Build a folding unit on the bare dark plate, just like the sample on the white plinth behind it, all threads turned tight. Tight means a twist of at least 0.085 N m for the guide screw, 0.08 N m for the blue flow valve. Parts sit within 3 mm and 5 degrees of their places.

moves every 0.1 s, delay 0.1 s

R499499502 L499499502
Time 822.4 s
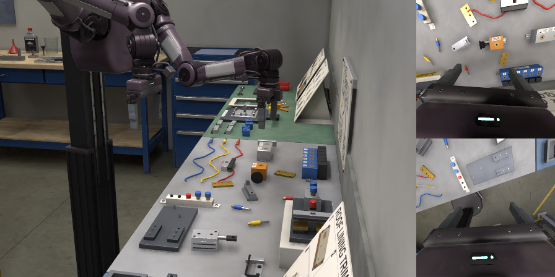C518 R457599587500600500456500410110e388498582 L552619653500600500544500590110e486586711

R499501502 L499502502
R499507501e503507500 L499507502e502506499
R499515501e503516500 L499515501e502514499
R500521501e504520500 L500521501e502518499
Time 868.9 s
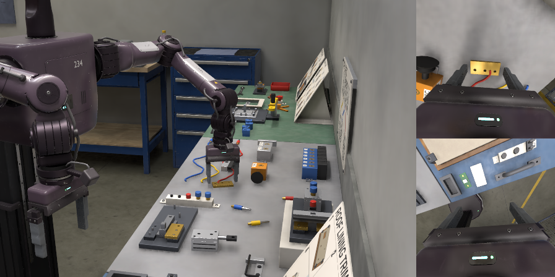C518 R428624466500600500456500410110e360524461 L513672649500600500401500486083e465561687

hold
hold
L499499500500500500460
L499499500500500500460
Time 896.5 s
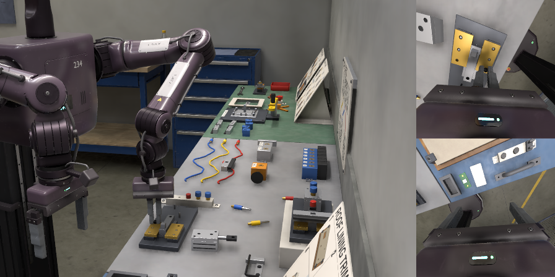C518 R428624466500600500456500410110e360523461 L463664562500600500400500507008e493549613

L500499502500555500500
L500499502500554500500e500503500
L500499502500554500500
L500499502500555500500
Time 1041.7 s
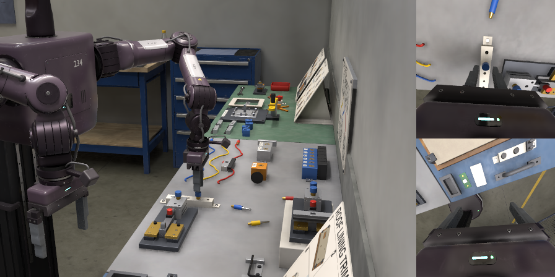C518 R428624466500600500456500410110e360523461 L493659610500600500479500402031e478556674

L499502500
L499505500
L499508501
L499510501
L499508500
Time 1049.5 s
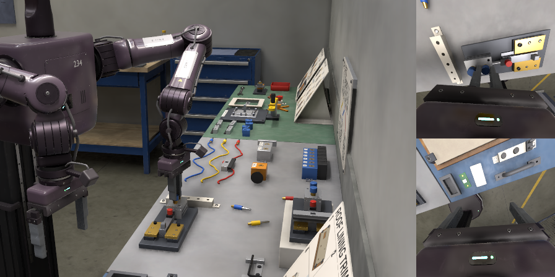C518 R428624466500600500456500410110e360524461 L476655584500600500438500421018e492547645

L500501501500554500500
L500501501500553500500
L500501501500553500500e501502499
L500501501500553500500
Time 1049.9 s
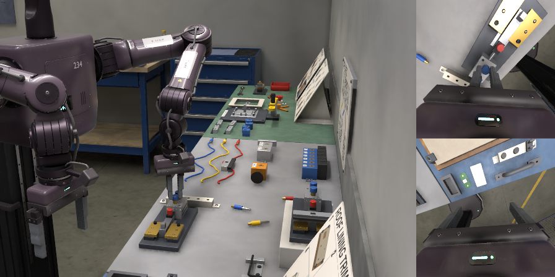C518 R428624466500600500456500410110e360524461 L476655584500600500402500480018e492548645

L500501501500553500500
L500501501500553500500e501501501
L500501501500553500500
L500501501500553500500
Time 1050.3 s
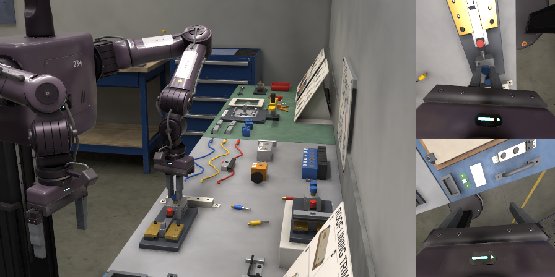C518 R428624466500600500456500410110e360523461 L476655584500600500418500557018e492548645

L500501501500553500500
L500501501500553500500
L500501501500550500500
L500501501500531500500
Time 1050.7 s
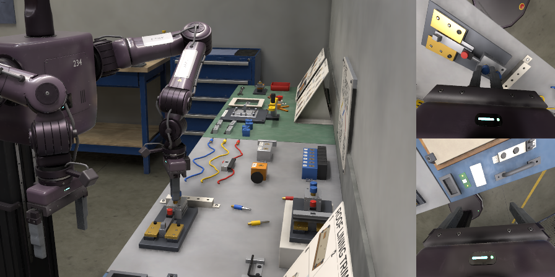C518 R428624466500600500456500410110e360523461 L476655584500600500483500599018e492546644

L500501501500511500500
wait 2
L500501501500500500510
L500501501500500500505
hold
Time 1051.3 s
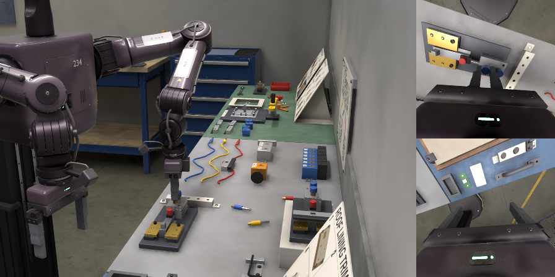C518 R428624466500600500456500410110e360523461 L476655584500600500502500600018e492545643

L500501501500499500500
L499499502500498500500
L499496502500492500500
L499492501500483500500
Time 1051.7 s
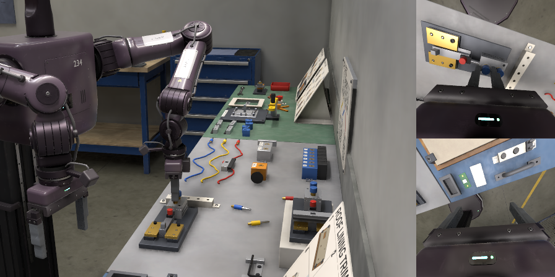C518 R428624466500600500456500410110e360523461 L476655584500600500499500600023e492545644

L499494501500468500500
L500498501500454500500
L500500501500448500500
L499500501500447500500e500506503
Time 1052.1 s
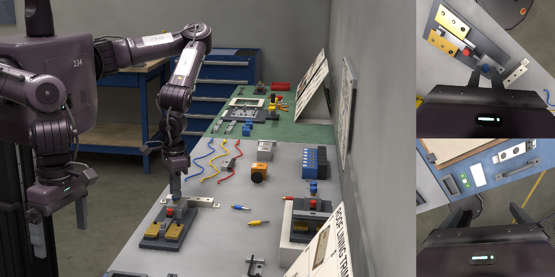C518 R428624466500600500456500410110e360523461 L476653584500600500447499585023e492548646

L499500501500447499500
L499499501500447499500
L499499501500447500500
L500500501499447500500e500505503
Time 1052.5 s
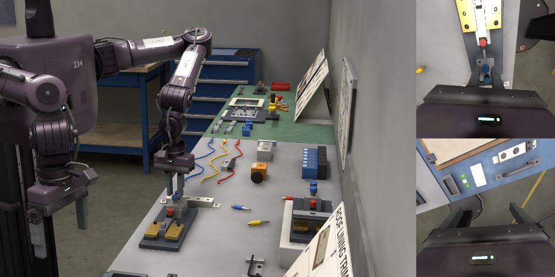C518 R428624466500600500456500410110e360524461 L476653584500600500402500520023e492551648

L500500501500447500500
L499500501500447500500
L499500501500447500500
L499499501500447499500
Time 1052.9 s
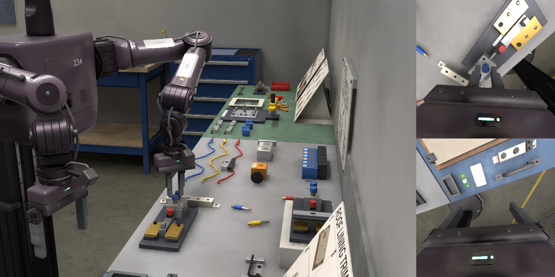C518 R428624466500600500456500410110e360523461 L476653584500600500418500443023e491554649

L499499501500447499500e500505500
L499500501500446500500
L500500501500446500500
L500500501500447500500
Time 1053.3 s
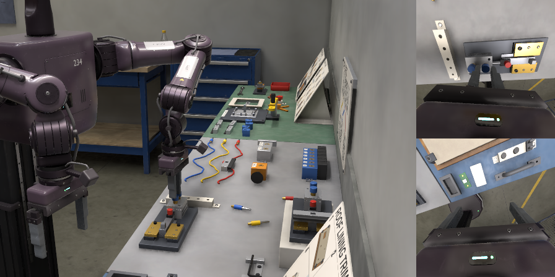C518 R428624466500600500456500410110e360523461 L476653584500600500485500401023e491557650

Re503499501 L499499500500447500500e500504500
L499500501500447500500
L499499501500447500500e501499498
Re503499501 L499499501500447500500e501494497
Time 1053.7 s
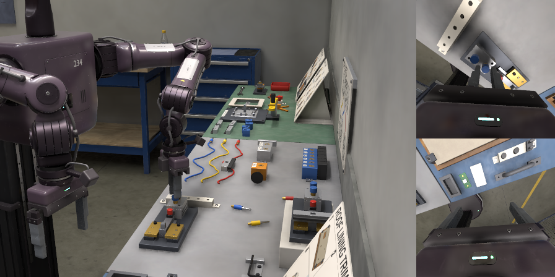C518 R428624466500600500456500410110e360523461 L476653584500600500561500421023e491558651

L499500501500447500500
L499500501500447500500
L500500501500447500500e501502499
Re503500500 L500500501500449500500e501493496
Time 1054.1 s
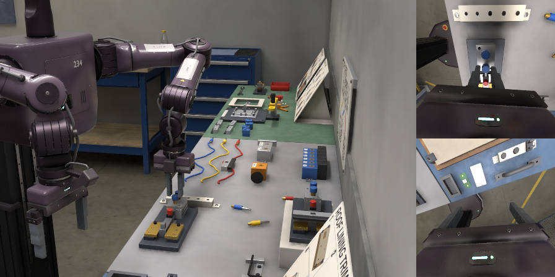C518 R428624466500600500456500410110e360523461 L476653584500600500600500490023e491559651

L499502501500462500500
L499504501500476500500
L499503501500488500500
hold
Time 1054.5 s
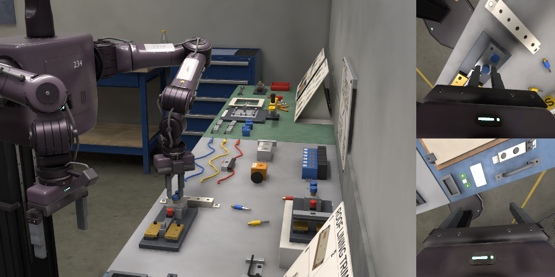C518 R428624466500600500456500410110e360523461 L476654584500600500593500538023e491558650

hold
L499500501500500500477
hold
hold
hold
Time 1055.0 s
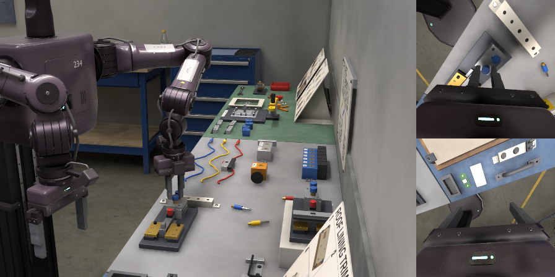C518 R428624466500600500456500410110e360523461 L476655584500600500591500541019e491559650

hold
hold
L500500501500502500500
L500500501500508500500
L500500501500517500500e501496497
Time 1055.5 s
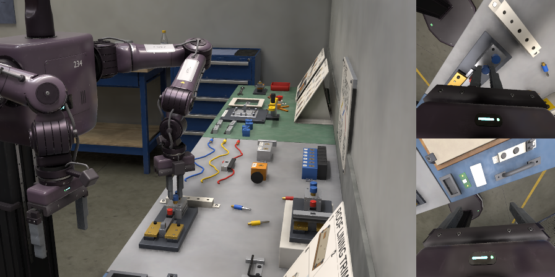C518 R428624466500600500456500410110e360523461 L476655584500600500592500540018e491559650

L500500501499533500500
L500500501499547500500
L500500501500553499500e501494497
L500500501500555499500
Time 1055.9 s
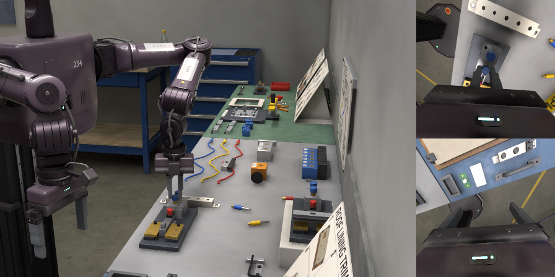C518 R428624466500600500456500410110e360523461 L476655584500600500600500493018e491557650

L500500501500555500500e501492495
L499500501500555500500
L499500501500555500500e501492494
L499500501500555500500
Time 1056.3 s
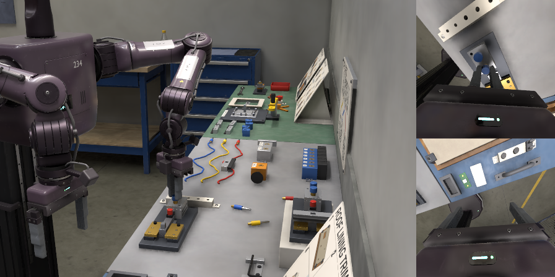C518 R428624466500600500456500410110e360523461 L476655584500600500553500416018e492553648

L499500501500554500500e501491496
L499500501500554500500
L499500501500555500500
L499500501500555500500e500492495
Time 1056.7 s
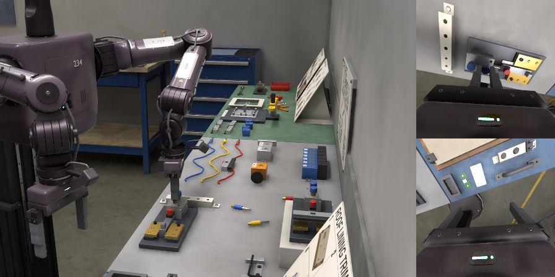C518 R428624466500600500456500410110e360523461 L476655584500600500484500401018e492550646

L499500501500555500500e500497497
L499500501500555500500
L500500501500554500500
L500500501500554500500e501499500
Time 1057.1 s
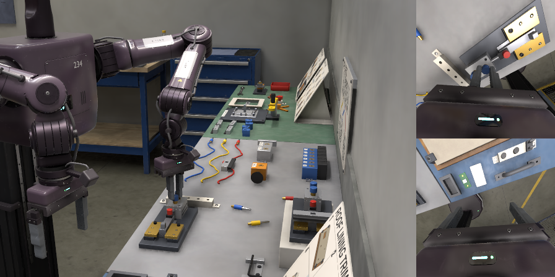C518 R428624466500600500456500410110e360523461 L476655584500600500416500446018e492548645

Re503501499 L500500501500555500500e500505502
L500500501500555500500
L500500501500554500500
L500500501500555500500e501503500
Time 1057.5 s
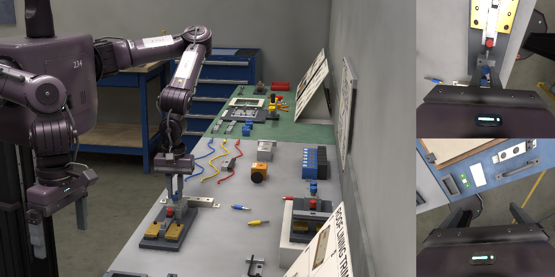C518 R428624466500600500456500410110e360524461 L476655584500600500407500536018e492548645

L500500501500555500500
L500500501500555500500
L500500501500555500500
L500500501500551500500
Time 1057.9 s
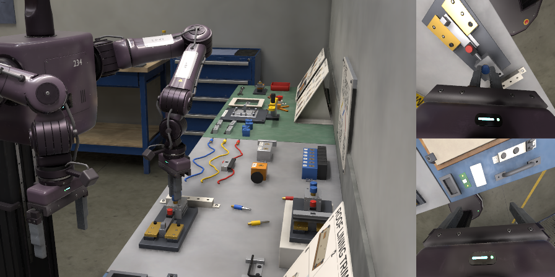C518 R428624466500600500456500410110e360523461 L476655584500600500454500589018e492548645

L500500501500532500500
hold
hold
hold
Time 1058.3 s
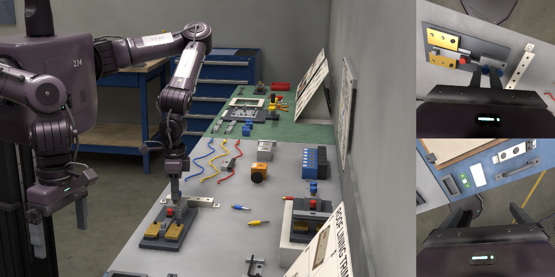C518 R428624466500600500456500410110e360523461 L476655584500600500501500600018e492546644

L499500501500500500510
L499500501500500500506
hold
hold
hold
